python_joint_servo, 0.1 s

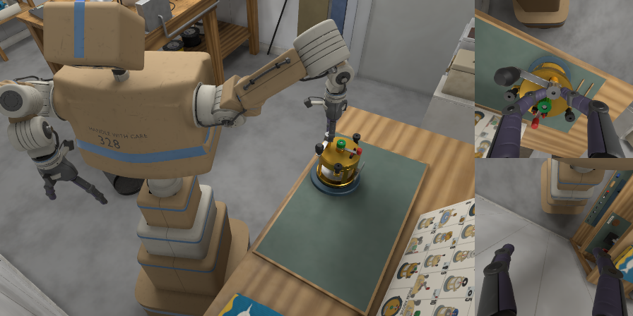R joints 134 13 -95 121 -70 38 114, 265 -100 285, 0 0 -100, 0 100 0, 126, tips 0 -74 146, 0 74 147. L joints -17 136 -134 124 49 25 74, -108 563 206, 0 1 -100, -100 -3 0, 18, tips 0 17 145, 0 -18 146. Torso joints 486. Base. Camera 726 461 999, -66 -16 -74, -15 98 -8
right.servo_j([2.343, 0.222, -1.663, 2.117, -1.215, 0.656, 1.983])
right.gripper.move(0.126)
right.move_thumb(0.000, -0.074, 0.146)
right.move_index(0.000, 0.074, 0.147)
left.servo_j([-0.289, 2.380, -2.345, 2.162, 0.854, 0.436, 1.297])
left.gripper.move(0.018)
left.move_thumb(0.000, 0.017, 0.145)
left.move_index(0.000, -0.018, 0.146)
torso.move(0.486)
base.move(0.000, 0.000, 0.000)

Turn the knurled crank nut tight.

right.servo_j([2.344, 0.223, -1.661, 2.119, -1.215, 0.657, 1.984])
left.servo_j([-0.321, 2.354, -2.366, 2.160, 0.914, 0.433, 0.760])
left.gripper.move(0.003)
left.move_thumb(0.000, -0.003, 0.136)
left.move_index(0.000, 0.010, 0.132)
